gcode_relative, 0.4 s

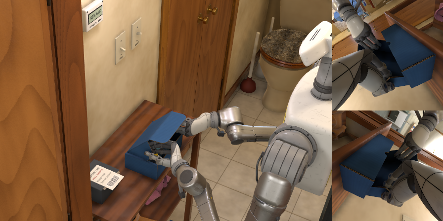R 573 -118 119, 99 -3 -13, 4 100 4, 0, tips 16 37 134, 25 51 133, 7 53 135, -11 56 130. L 568 65 119, 99 7 -14, -7 100 -4, 2, tips 16 -35 134, 24 -52 134, 7 -54 136, -11 -58 130. Base. Camera -70 1306 1426, 33 -71 -62, -88 -46 5

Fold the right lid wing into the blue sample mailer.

T1 M100 (index) 0.3 -0.4 -1.1
T1 M100 (ring) 0.0 -1.1 0.0
T2 G91 G1 X-30.8 Y-4.4 Z2.3 A-1.1 B1.2 C-0.3 S27.6
T2 M100 (thumb) -1.8 9.8 -0.5
T2 M100 (index) 0.6 -20.1 0.7
T2 M100 (middle) -0.7 -18.2 0.2
T2 M100 (ring) 0.0 -12.2 1.1
